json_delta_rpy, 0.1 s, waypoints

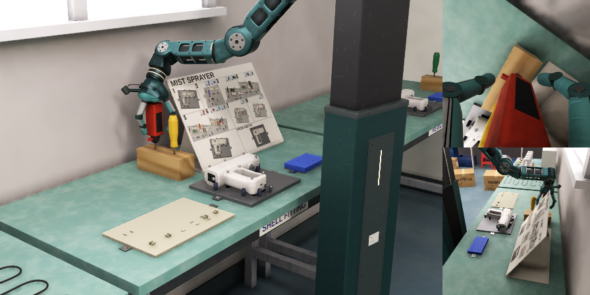R 496 273 144, -1 0 -100, 19 -98 0, 74, tips 0 -45 152, 39 23 152, -39 23 152. Base. Camera -1069 1339 674, 72 -62 -30, -65 -76 0

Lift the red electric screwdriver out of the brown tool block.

{"arm": {"position": {"x": 0.1, "y": 0.1, "z": -9.1}, "rotation": {"roll": 0.2, "pitch": -0.3, "yaw": 0.0}, "thumb": {"thumb_x": 0.0, "thumb_y": -0.1, "thumb_z": 0.0}, "index": {"index_x": 0.5, "index_y": -0.3, "index_z": 0.0}, "middle": {"middle_x": -0.5, "middle_y": -0.3, "middle_z": 0.0}}}
